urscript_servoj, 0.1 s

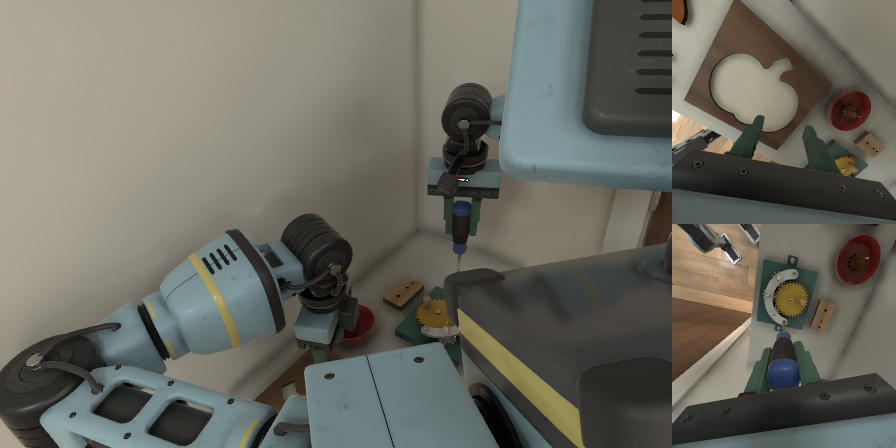R joints 124 5 -90 68 -84 93 -93, 562 11 190, 1 0 -100, 40 92 0, 29. L joints 105 64 -79 131 -99 91 -49, 403 268 118, 9 0 -100, 90 -42 9, 54. Torso joints 406. Base. Camera -118 282 695, 83 -7 -56, -15 -98 -9
servoj([2.1621, 0.0793, -1.5754, 1.1787, -1.4672, 1.6207, -1.6271]) # right
rq_move(187) # right
servoj([1.8272, 1.1157, -1.3758, 2.2875, -1.7221, 1.5969, -0.8480]) # left
rq_move(129) # left
set_torso([0.406])
set_base([0.000, 0.000, 0.0000])

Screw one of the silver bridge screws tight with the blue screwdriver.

servoj([2.1709, 0.0795, -1.5948, 1.1803, -1.4517, 1.6116, -1.1302]) # right
rq_move(254) # right
servoj([1.8260, 1.1151, -1.3767, 2.2864, -1.7233, 1.5960, -0.8484]) # left
set_base([0.000, 0.000, 0.0001])
